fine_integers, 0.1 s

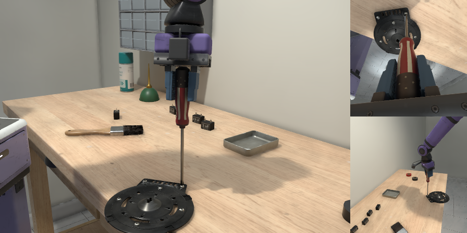R 775 81 197, -1 -20 -98, 100 -9 1, 27. Camera 836 -494 331, -12 95 -29, 99 13 1
77471,8108,19732,22070,20158,-2139,2726

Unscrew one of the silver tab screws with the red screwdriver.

77666,8209,19529,16669,24652,-1604,1757
